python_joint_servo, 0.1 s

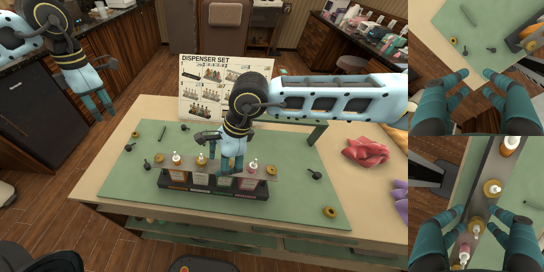R joints 111 26 -102 111 -69 73 -121, 376 -6 165, -5 14 -99, 93 37 1, 40, tips 18 -28 131, 19 28 131, -19 28 131, -19 -28 131. L joints 124 68 -106 100 -75 104 -98, 446 347 259, 0 0 -100, -65 -76 0, 23, tips 19 19 131, 19 -20 131, -19 -20 131, -19 20 131. Torso joints 699. Base. Camera 132 11 547, 66 9 -74, 13 -99 0
right.servo_j([1.932, 0.462, -1.782, 1.941, -1.212, 1.281, -2.120])
right.gripper.move(0.040)
right.move_thumb(0.018, -0.028, 0.131)
right.move_index(0.019, 0.028, 0.131)
right.move_middle(-0.019, 0.028, 0.131)
right.move_ring(-0.019, -0.028, 0.131)
left.servo_j([2.167, 1.185, -1.848, 1.753, -1.308, 1.808, -1.705])
left.gripper.move(0.023)
left.move_thumb(0.019, 0.019, 0.131)
left.move_index(0.019, -0.020, 0.131)
left.move_middle(-0.019, -0.020, 0.131)
left.move_ring(-0.019, 0.020, 0.131)
torso.move(0.699)
base.move(0.000, 0.000, 0.000)

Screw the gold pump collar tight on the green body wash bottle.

right.servo_j([1.865, 0.440, -1.725, 1.888, -1.182, 1.399, -2.715])
right.move_ring(-0.019, -0.028, 0.132)
left.move_thumb(0.019, 0.019, 0.132)
left.move_ring(-0.019, 0.019, 0.131)
